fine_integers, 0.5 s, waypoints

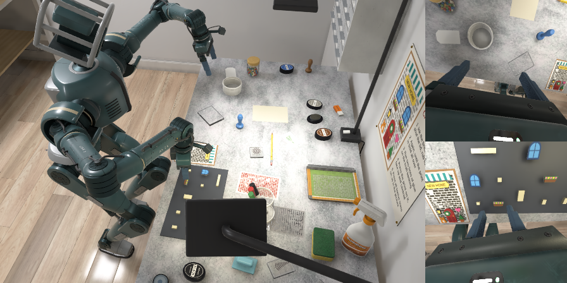R 411 -180 75, 0 0 -100, 21 -98 0, 46. L 414 312 183, 27 0 -96, 0 -100 0, 110. Base. Camera 663 -948 1086, -13 67 -73, 98 18 -2
41075,-17965,7515,-31242,-3240,43,4557,41420,31175,18337,-31124,-32,-4264,11000,0,0,0

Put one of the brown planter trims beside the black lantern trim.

40859,-18708,7054,-31264,-3401,137,4557,41432,31219,18325,-31115,-34,-4261,11000,6,-9,-2
